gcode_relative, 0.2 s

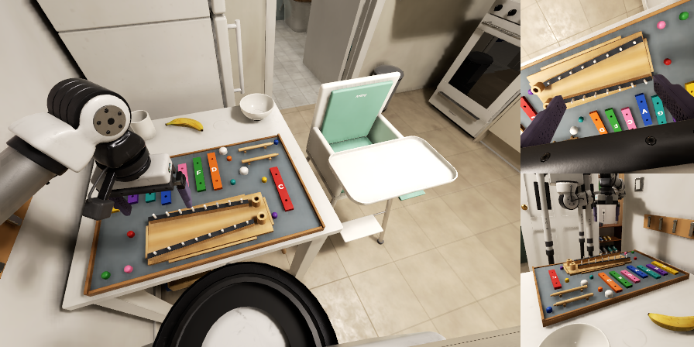R 502 159 252, 0 0 -100, 0 100 0, 110. Base. Camera 246 -11 645, 61 -9 -79, -14 -99 0

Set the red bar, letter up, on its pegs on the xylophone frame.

M100 (base) 10.9 -0.4 -1.6
